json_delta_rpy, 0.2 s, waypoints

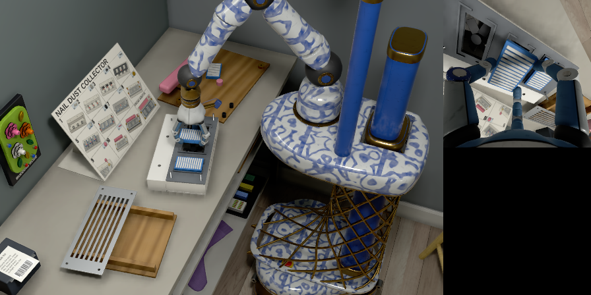R 419 197 119, 2 0 -100, -25 97 0, 67, tips 0 -47 147, 33 19 147, -33 20 147. Base. Camera -214 1438 1462, 28 -65 -71, -92 -38 -1

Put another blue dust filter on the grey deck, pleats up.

{"arm": {"position": {"x": -0.5, "y": 4.2, "z": -9.3}, "rotation": {"roll": 0.0, "pitch": 0.0, "yaw": 0.5}, "grip": 0.37, "thumb": {"thumb_x": 0.0, "thumb_y": 11.1, "thumb_z": -1.2}, "index": {"index_x": -4.1, "index_y": -7.4, "index_z": -1.6}, "middle": {"middle_x": 4.0, "middle_y": -7.4, "middle_z": -1.6}}, "base": {"forward": 0.0, "left": 0.1, "turn_left": 0.0}}
